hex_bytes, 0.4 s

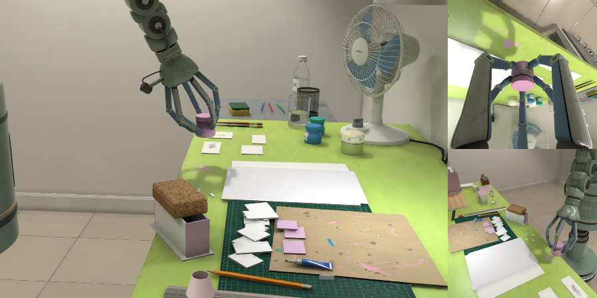R -45 350 1340, 40 90 19, 40 -36 84, 45, tips 0 -29 191, 28 -9 191, 16 23 191, -17 24 191, -26 -8 191. Camera 455, 0 29 96, 100 -2 0

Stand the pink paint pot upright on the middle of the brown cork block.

59E4BA5B88C576AA0CD49800800800800800800800800800800800800800800800
